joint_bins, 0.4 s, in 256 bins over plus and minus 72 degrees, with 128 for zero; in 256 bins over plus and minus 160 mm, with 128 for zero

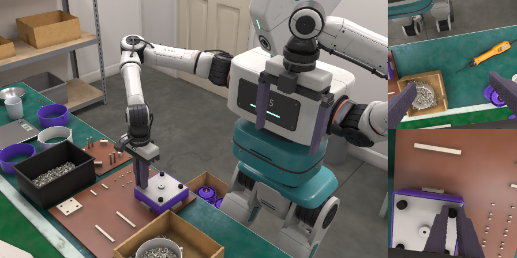R joints 105 61 -118 119 -91 74 56, 386 -277 76, 0 -1 -100, 2 -100 1, 15. L joints 148 38 -100 99 -41 108 -115, 322 169 448, 0 0 -100, 0 100 0, 128. Torso joints 323. Base. Camera 997 519 928, -61 -57 -54, -69 72 3

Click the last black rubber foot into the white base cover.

126 128 128 127 127 126 127 1 128 128 128 128 128 128 128 255 128 128 128 128
